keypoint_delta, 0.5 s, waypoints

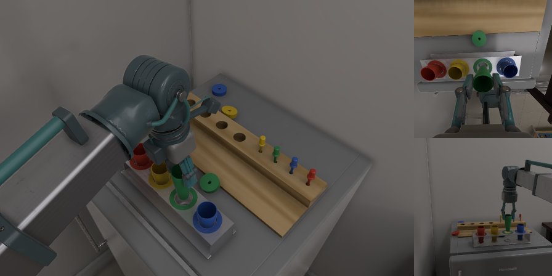R -54 503 369, 8 99 7, 70 0 -71, 39. Camera 652, -1 74 68, 100 1 0

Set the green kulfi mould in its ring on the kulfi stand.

R502550501499500495493500501
